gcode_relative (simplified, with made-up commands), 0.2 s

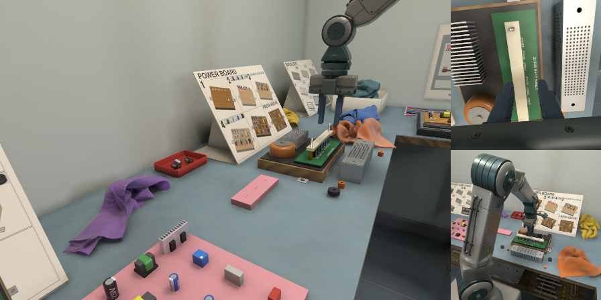R 483 -67 927, 1 0 -100, -100 0 -1, 30. Base. Camera 309 660 1105, 56 -76 -35, -81 -58 -4

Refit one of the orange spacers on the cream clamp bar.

G91 G1 X-28.5 Y-29.3 Z6.8 A0.0 B0.0 C0.0 S27.0
